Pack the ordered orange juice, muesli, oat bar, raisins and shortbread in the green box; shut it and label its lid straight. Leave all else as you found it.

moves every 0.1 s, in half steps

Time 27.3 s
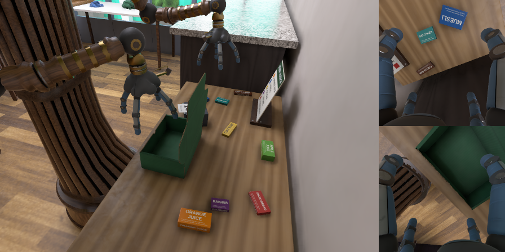C537 R465623433510599506477508403196t500390679i609500679m500609679r391500679e365569384 L545614555511599489401511500196t500610679i610500679m500390679r390500679e443565602

R497498499 L497498499t500499500i499500500m500501500r501500500
R496494498t500506500i494500500m500494500r506500500 L500494490497498502500t500494500i494500500m500506500r506500500
R494486495t500512500i489500500m500489500r511500500 L507488475490494507500t500488500i488500500m500512500r512500500
R491480494t500511500i489500500m500489500r511500500 L513482459486490512500t500489500i488500500m500512500r512500500
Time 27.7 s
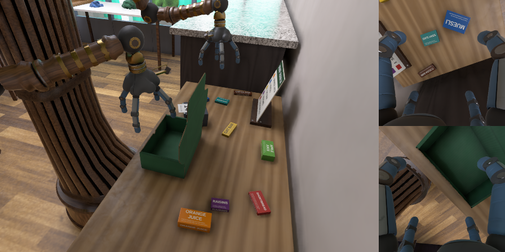C537 R464621432510599506477508403182t500399679i601500679m500601679r399500679e365568383 L547613551507599484400507496182t500601679i601500679m500399679r399500679e446564601

R490478492t500509500i489500500m500489500r511500500 L517476447481486515500t500491500i489500500m500511500r511500500
R489476491t500506500i489500500m500489500r511500500 L520474437478484518500t500494500i489500500m500511500r511500500
R488474489t500505500i489500500m500489500r511500500e499494491 L519474436476484519500t500495500i489500500m500511500r511500500
R488474489t500505500i489500500m500489500r511500500e499494488 L519472436479484519500t500495500i489500500m500511500r511500500
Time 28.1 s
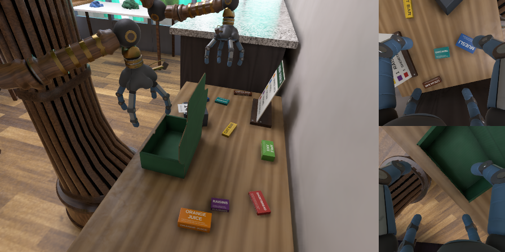C537 R462616430510599506477508403160t500408679i588500679m500588679r412500679e363567382 L551607536496595469402490484160t500592679i587500679m500413679r413500679e457559596

R487474492t500507500i489500500m500489500r511500500e500496493 L520472435479484519500t500493500i489500500m500511500r511500500
R489474491t500508500i489500500m500489500r511500500e499496496 L522472434478486520500t500492500i489500500m500511500r511500500
R489472491t500508500i489500500m500489500r511500500e501496497 L522470434478486520500t500491500i489500500m500511500r511500500
R489474491t500508500i489500500m500489500r511500500e501498497 L524468430480486521500t500491500i488500500m500512500r512500500
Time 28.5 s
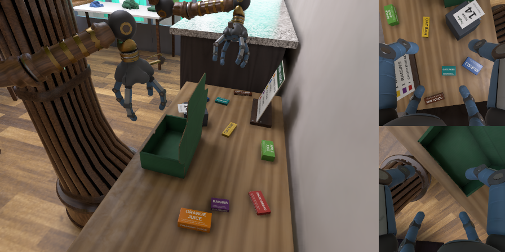C537 R460610428510599506477508403141t500416679i576500679m500576679r424500679e362566380 L555601523486588455407473477140t500584679i576500679m500424679r424500679e468553589

R488476494t500509500i489500500m500489500r511500500e502500496 L526468428482486520500t500491500i488500500m500512500r512500500
R491480494t500509500i490500500m500490500r510500500 L523470438486490515500t500491500i488500500m500512500r512500500
R493484493t500509500i495500500m500495500r505500500 L514478454491494511500t500491500i488500500m500512500r512500500
R493488497t500509500i496500500m500496500r504500500 L508486473495496506500t500490500i495500500m500505500r505500500
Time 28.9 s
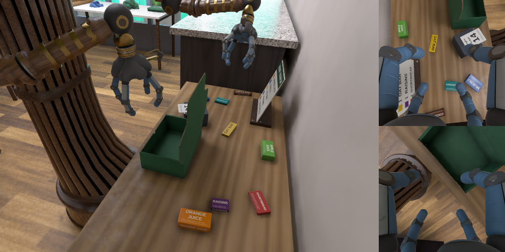C537 R459606427510599506477508403118t500427679i565500679m500565679r435500679e361566379 L561595508478581445413458473114t500572679i562500679m500438679r438500679e477547581

Rt500501500 Lt500488500i495500500m500505500r505500500
Rt500502499i492500499m500492499r508500499 Lt500488500i496500500m500504500r504500500
R498500501t500503500i499500500m500499500r501500500 Lt500499499i497500499m500503499r503500499
Rt500505500 Lt500497499i491500498m500509498r509500498
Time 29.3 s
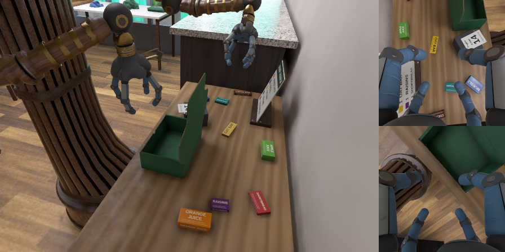C537 R458605427510599506477508403108t500433679i560500679m500560679r440500679e361566379 L561595507478580444414457473097t500561679i556500679m500444679r444500679e478547580

Rt500505500i503500500m500503500r497500500 Lt500496500i499500500m500501500r501500500
Lt500497500i498500500m500502500r502500500
R496498501t500502500 L496496501t500494499i495500499m500505499r505500499
Lt500499500i501500500m500499500r499500500
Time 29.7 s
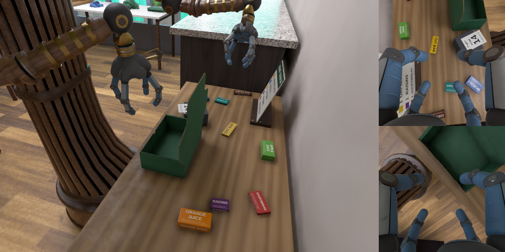C537 R458605427510599506477508403107t500437679i563500679m500563679r437500679e361566379 L561594507478580444414458473087t500555678i551500678m500449678r449500678e478547581

L497498502t500499501i503500501m500497501r497500501
Lt500500501
hold
Li501500500m500499500r499500500
R499498498
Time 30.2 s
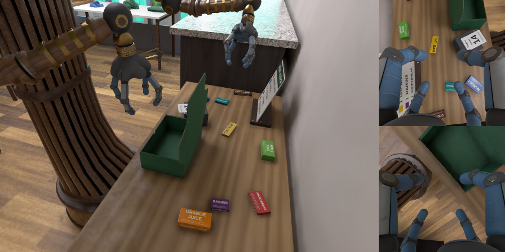C537 R458605427510599506477508403106t500437679i563500679m500563679r437500679e361566379 L561595507478580444414457473091t500555679i555500679m500445679r445500679e478547581

R501498494501498497500
R502496489502498496500
R505494482505496494500
R509492474506494491500e480498502
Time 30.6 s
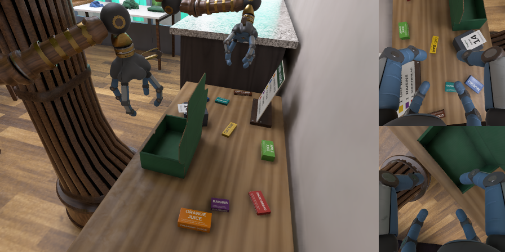C537 R460604423513599509480512403106t500437679i563500679m500563679r437500679e359565378 L561595507478580444414457473091t500555679i555500679m500445679r445500679e478547581

R512490468505494489500e477500506
R511488463505494487500e473498504
R512486455504494485500e468494503
R512482450505492482500e463494503
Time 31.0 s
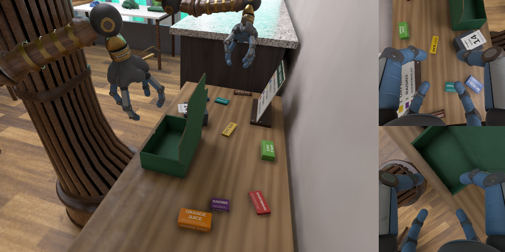C537 R464602414523596514487517402106t500437679i563500679m500563679r437500679e352564379 L561594507478580444414457473091t500555679i555500679m500445679r445500679e478547581

R512478443504492481500e460494506
R509476435502492479500e459494507
R508472431500494476500e455492509
R503470427497494475500e452492511
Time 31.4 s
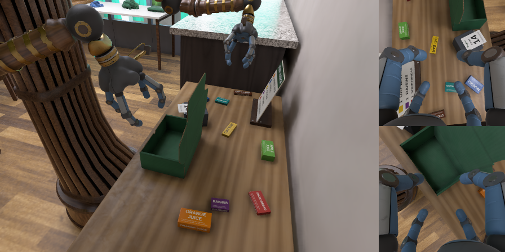C537 R466597402536592517495520402106t500437679i563500679m500563679r437500679e341562380 L561595507478580444414457473091t500555679i555500679m500445679r445500679e478547581

R500466422495494475500e453492516
R496462420493496473500e452492519
R490460419491496472500e450492520
R486460420487496475500e454494522
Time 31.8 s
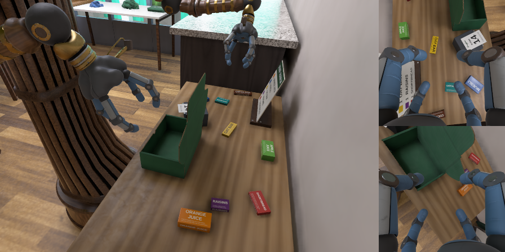C537 R466587381555583513503514401106t500437679i563500679m500563679r437500679e329559384 L561595507478580444414457473091t500555679i555500679m500445679r445500679e478547581

R481460420486498476500e457494525
R478460423486500476500e458494524
R476460427484502477500e461494525
R472460432484502480500e467494526
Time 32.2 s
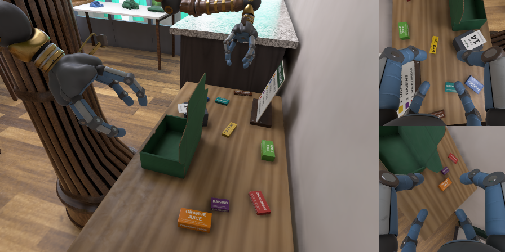C537 R462578363568573504505501400106t500437679i563500679m500563679r437500679e319557390 L561594507478580444414457473091t500555679i555500679m500445679r445500679e478547581

R471464440484502484500e471494525
R472468446485502486500e476496522
R475472454486502487500
R478478464489502491500
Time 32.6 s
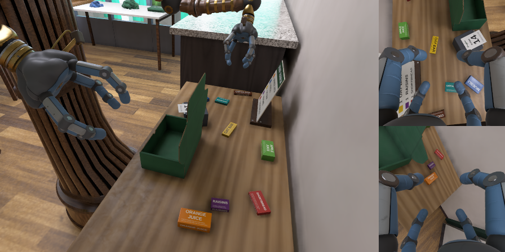C537 R456571351576565496503490401106t500437679i563500679m500563679r437500679e313556395 L561595507478580444414457473091t500555679i555500679m500445679r445500679e478547581

R482482474491502494500
R487486485494502495500
R493492493
hold
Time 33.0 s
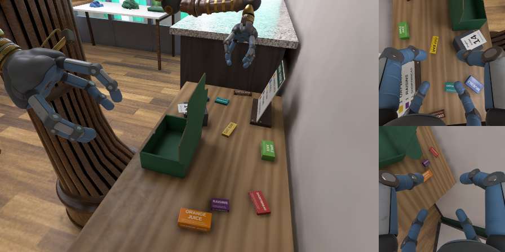C537 R454569347577563493502487401106t500437679i563500679m500563679r437500679e310555397 L561594507478580444414458473091t500555679i555500679m500445679r445500679e478547580

hold
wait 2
R498498504
R496498505
hold
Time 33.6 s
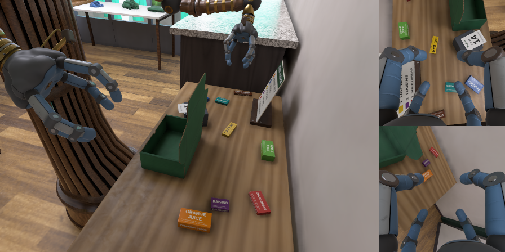C537 R454569348577563493502487401106t500437679i563500679m500563679r437500679e310555397 L561594507478580444414458473091t500555679i555500679m500445679r445500679e478547580

hold
hold
B500499501
B500493503
B500484507
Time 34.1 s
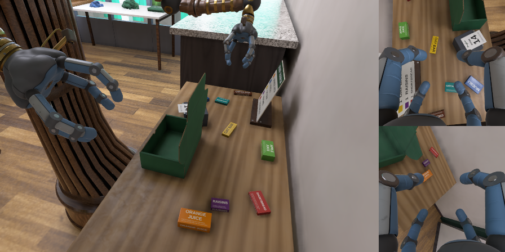C537 R455569347577563493503486401106t500437679i563500679m500563679r437500679e310555395 L560595507478580444414457473091t500555679i555500679m500445679r445500679e477547580

B501474512
B501466517
R497502492 B501459520
B501453522
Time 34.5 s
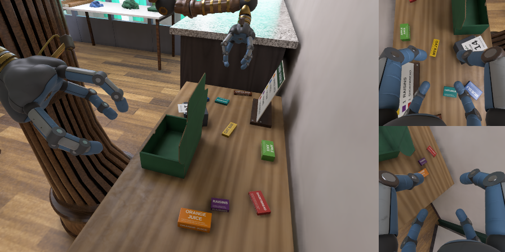C537 R461569336578563498508486401106t500437679i563500679m500563679r437500679e313555379 L557595501482580443415457468091t500555679i555500679m500445679r445500679e471547571

B502448524
B502445526
B502443528
B502443528
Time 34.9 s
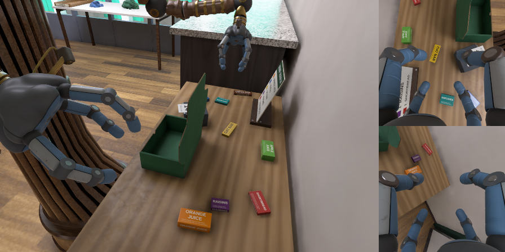C537 R469569322578563504515487402106t500437679i563500679m500563679r437500679e319555351 L553595494486580442418457462091t500555679i555500679m500445679r445500679e461546555

B502444527
B502447525
B502451523
B501457521
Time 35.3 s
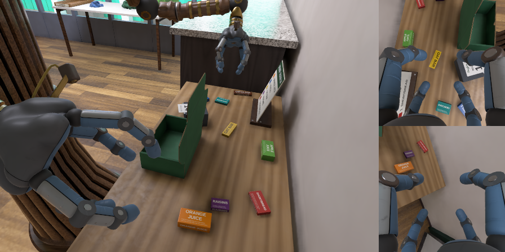C537 R479569306577563510523487404106t500437679i563500679m500563679r437500679e328555324 L549594484490580441421458455091t500555679i555500679m500445679r445500679e453547539

B501463518
B500471514
B500480510
B500490505
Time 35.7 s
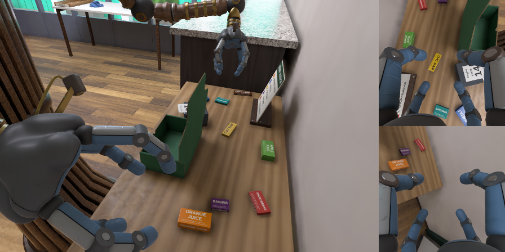C537 R486569298576563514528487405106t500437679i563500679m500563679r437500679e334555309 L547594480493580441424458451091t500555679i555500679m500445679r445500679e448547530

hold
hold
hold
hold
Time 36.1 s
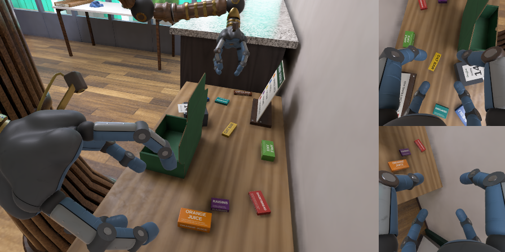C537 R486569299577563513528486405106t500437679i563500679m500563679r437500679e334555309 L547595481493580440424457452091t500555679i555500679m500445679r445500679e448547530

hold
hold
Re514518517
Re525538536 L498498504
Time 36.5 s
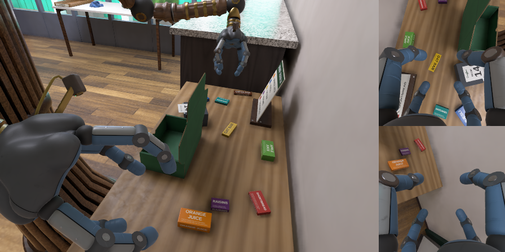C537 R486569298577563514528487405106t500437679i563500679m500563679r437500679e335557310 L547594480493580441423458452091t500555679i555500679m500445679r445500679e448546529

R499496506e532544543
Re535542544
Re538540544
Re538538544
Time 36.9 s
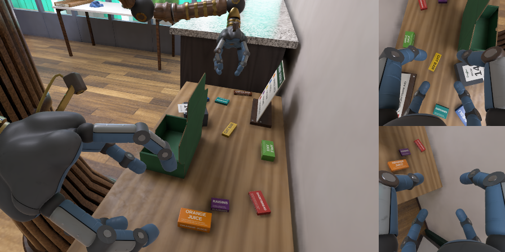C537 R486569299577563514528487405106t500437679i563500679m500563679r437500679e341566321 L548594480493580440424458452091t500555679i555500679m500445679r445500679e448546529

Re540536543
Re542534544
Re545532544
Re547530543
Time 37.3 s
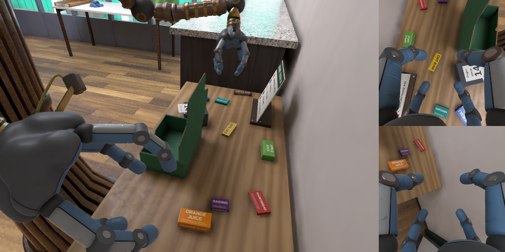C537 R486569299577563514528487405106t500437679i563500679m500563679r437500679e349573331 L548594480493580440424458452091t500555679i555500679m500445679r445500679e448546530

Re549528542
Re549524542
Re550522541
Re552520540
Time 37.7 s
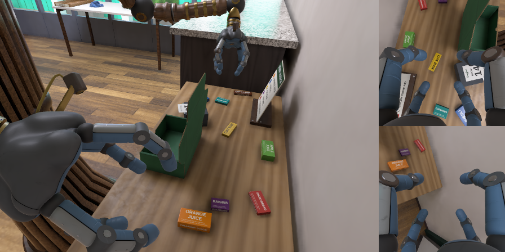C537 R486569299577563514528486405106t500437679i563500679m500563679r437500679e359579341 L548594480493580440424458452091t500555679i555500679m500445679r445500679e448546530

Re552518540
Re551514538
Re538510527
hold
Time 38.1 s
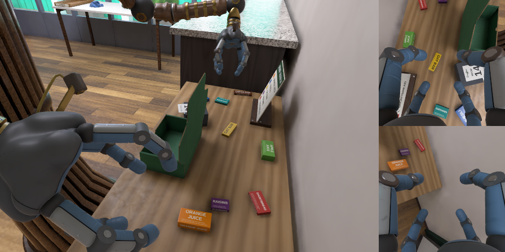C537 R486569299577563513528486405106t500437679i563500679m500563679r437500679e368582349 L548595480493580440424457452091t500555679i555500679m500445679r445500679e448546530

hold
hold
hold
R498500501
R501502504
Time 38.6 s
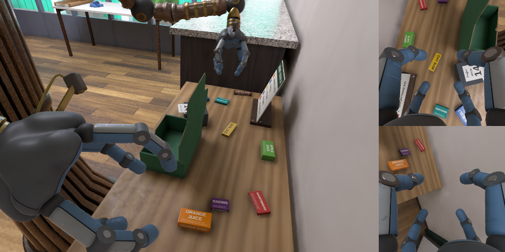C537 R486569299576563513528487405106t500437679i563500679m500563679r437500679e368582349 L547594480493580440424457452091t500555679i555500679m500445679r445500679e448547530

R503506508503500501500
R504508509504500502500e514504510
R505510511e518504512
R507512514502500503500e514504513
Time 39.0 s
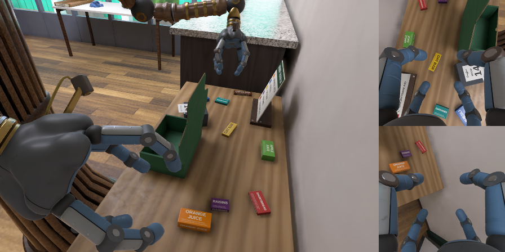C537 R487570300576563515528489405106t500437679i563500679m500563679r437500679e369582350 L548594480493580440424458452091t500555679i555500679m500445679r445500679e448547530

R509516516504500502500e515504511
R511516519505500504500e516504513
R513516522505500504500e520504515
R516518523505500504500e521504517
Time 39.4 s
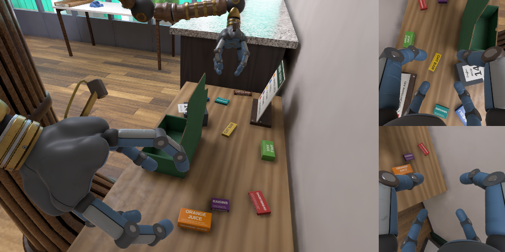C537 R490574304574565517528492404106t500437679i563500679m500563679r437500679e371583352 L548594480493580440424458452091t500555679i555500679m500445679r445500679e448547530

R517520525505500504500e524504517
R519520528505500504500e524504517
R522520528506500505500e526502516
R526518531506498505500e530502516
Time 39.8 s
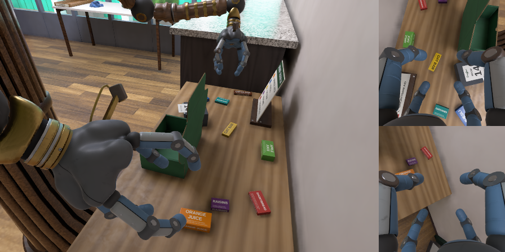C537 R495580311572567520528498404106t500437679i563500679m500563679r437500679e375583356 L548594480493580440424458452091t500555679i555500679m500445679r445500679e448547530

R526518531505498504500e530502516
R527518532503498505500e530504516
R530516533503500505500e534502513
R532514536505500507500e534500513
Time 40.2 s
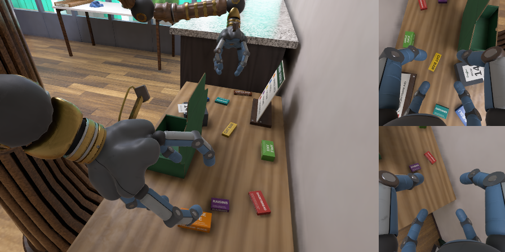C537 R502584318569569523529502404106t500437679i563500679m500563679r437500679e380584359 L548594480493580440424458452091t500555679i555500679m500445679r445500679e448547530

R533512533503498505500e535500512
R534510532501498504500
R534510532502498506500
R537506535502498506500
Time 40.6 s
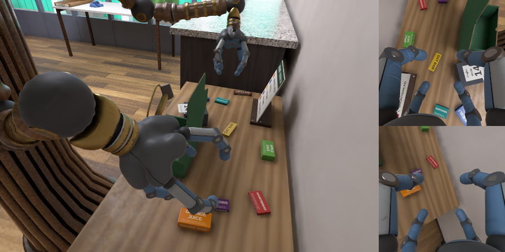C537 R511587326566571525530506405106t500437679i563500679m500563679r437500679e387584361 L548594480493580440424458452091t500555679i555500679m500445679r445500679e448547530

R533506530499498506500
R535504529499498506500
R534504528496498505500e535496498
R534502525496498505500e531496493
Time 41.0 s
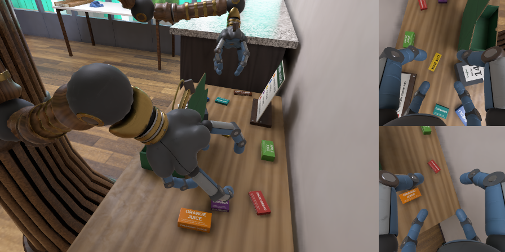C537 R518588332562574526531506405106t500437679i563500679m500563679r437500679e394583362 L548595480493580440424457452091t500555679i555500679m500445679r445500679e448547530

R538504523495498506500e535494488
R542502525493498507500e541494486
R539502521490498507500e539494485
R530502516490498507500e531494486
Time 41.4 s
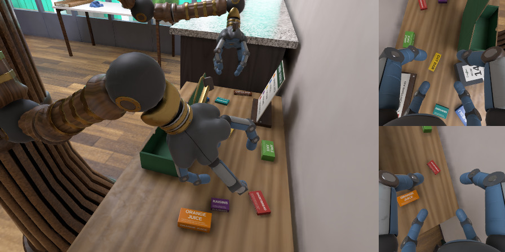C537 R526590337558578522532503405106t500437679i563500679m500563679r437500679e401582359 L548595480493580440424458452091t500555679i555500679m500445679r445500679e448547530

R525502512492498506500e527492483
R523504508492500506500e525492483
R518504505489500505500e524494481
R516504501487500506500e522494480
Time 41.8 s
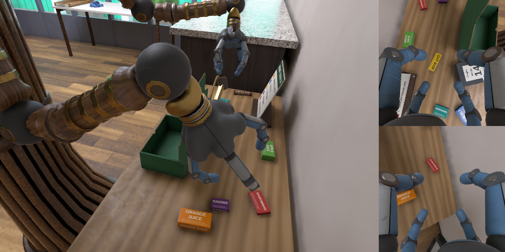C537 R532591339554583517533497406106t500437679i563500679m500563679r437500679e406581356 L548594480493580440423458452091t500555679i555500679m500445679r445500679e448547530

R516506499487500506500e523492477
R513508498489500505500e520492476
R509508496489500505500e517492476
R507510493487500506500e516492477
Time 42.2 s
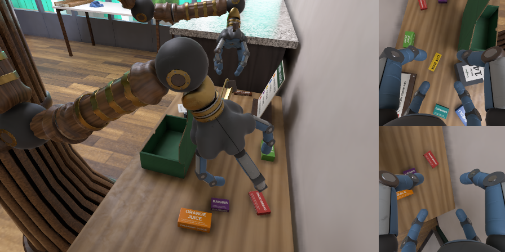C537 R535593338550586509533490406106t500437679i563500679m500563679r437500679e409580351 L548595480493580440424457452091t500555679i555500679m500445679r445500679e448547530

R503510491487500506500e516492477
R502510489487500506500e513492476
R502512489489502505500e510492476
R499512488489502505500e510492476
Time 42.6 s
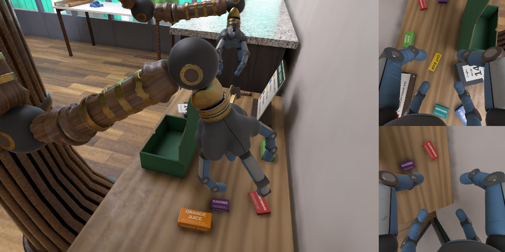C537 R537596335545589500533483407106t500437679i563500679m500563679r437500679e411578346 L548594480493580440424458452091t500555679i555500679m500445679r445500679e448547530

R496512488489500505500e508494477
R496512488491500504500e508494480
R496510488492502506500e508492480
R494510487492502506500e508492480
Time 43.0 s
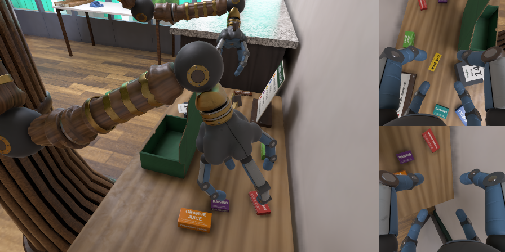C537 R536599332542590493533478408106t500437679i563500679m500563679r437500679e411577342 L548594480493580440424457452091t500555679i555500679m500445679r445500679e448547530

R495510489491500504500e505494482
R495508489492500503500e504496485
R494506492495500503500e505496487
R494506495497500502500e505496487
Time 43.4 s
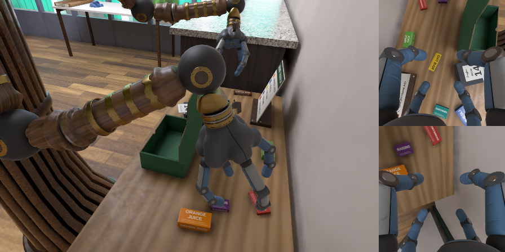C537 R535602330539591487534473410106t500437679i563500679m500563679r437500679e411577340 L548595480493580440424457452091t500555679i555500679m500445679r445500679e448547530

R495504493496500501500e504496488
R495502493
R496500498498500501500
R497500499
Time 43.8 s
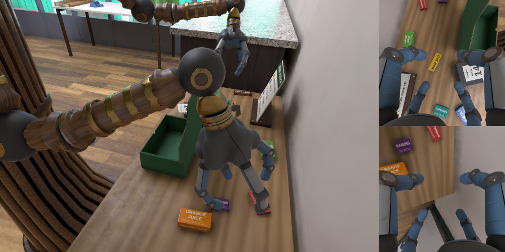C537 R535603328538591485534471411106t500437679i563500679m500563679r437500679e411577339 L548594480493580440424458452091t500555679i555500679m500445679r445500679e448547530

hold
hold
hold
R497504499 L497504499
R497516499e505514494 L497516499e506514498
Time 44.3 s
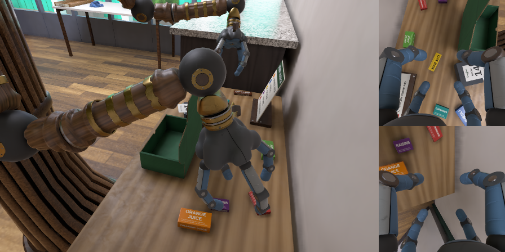C537 R535603328538591485534471411106t500437679i563500679m500563679r437500679e411577339 L548595480493580440424457452091t500555679i555500679m500445679r445500679e448547530

R498532501e507532493 L497532499e506530498
R498544501e507540495 L497544499e506538498
R497550499e503540501 L498550501e507538495
R497546499e503540501 L497546499e507538495
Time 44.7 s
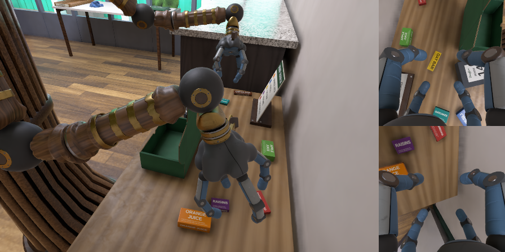C537 R535613329538591485534471411106t500437679i563500679m500563679r437500679e410585339 L548605480493580440424457452091t500555679i555500679m500445679r445500679e448556529

R497538499e505538497 L497540499e506536498
R497534499e507536495 L497536499e506534498
R497536499e507536495 L497536499e506534498
R498538501e507536495 L497536499e506534498
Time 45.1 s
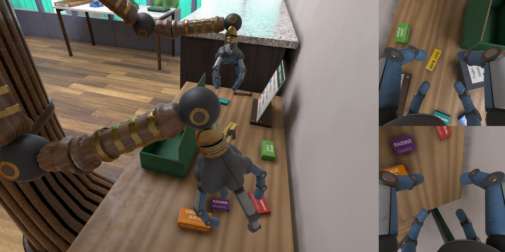C537 R535622329538591485534471411106t500437679i563500679m500563679r437500679e410595339 L548614480493580440424457452091t500555679i555500679m500445679r445500679e448565529

R498536501e507536495 L498534501e506534498
R497534499e507536495 L498534501e506534498
R497528499e509536492 L497528499e507534500
R497514499e510522490 L497514499e507522500
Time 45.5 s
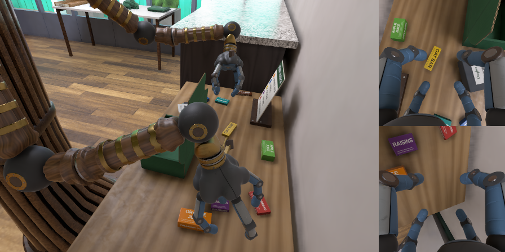C537 R535630329538591485534471411106t500437679i563500679m500563679r437500679e411603339 L548622480493580440424457452091t500555679i555500679m500445679r445500679e448574529

hold
hold
hold
hold
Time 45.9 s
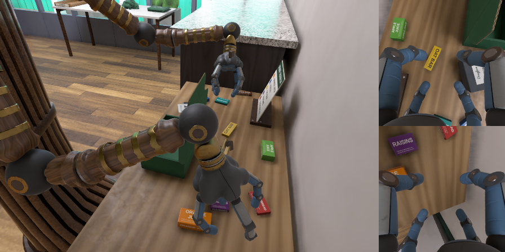C537 R535630329538591485534471411106t500437679i563500679m500563679r437500679e411604338 L548622480493580440423458452091t500555679i555500679m500445679r445500679e448575530

L498502497
L504516481
L511532463502502499500
L517548444503504498500
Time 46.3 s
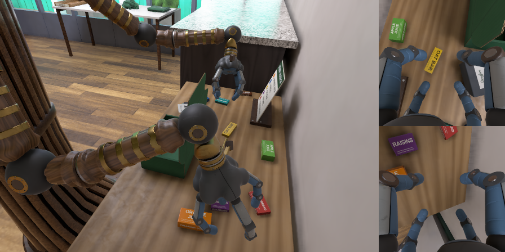C537 R535630329538591485534471411106t500437679i563500679m500563679r437500679e411604338 L549626476493580441423458452091t500555679i555500679m500445679r445500679e450574527

L521558432502504496500
L520562427
L518560431500498500500
L514550444498496501500
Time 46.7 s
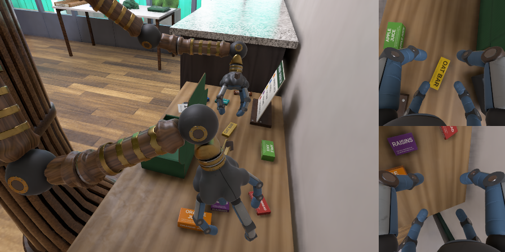C537 R535630328538591485534471411106t500437679i563500679m500563679r437500679e411604338 L554640461492581441422458453091t500555679i555500679m500445679r445500679e456573516

L509536460497496499500
L504518481
hold
hold
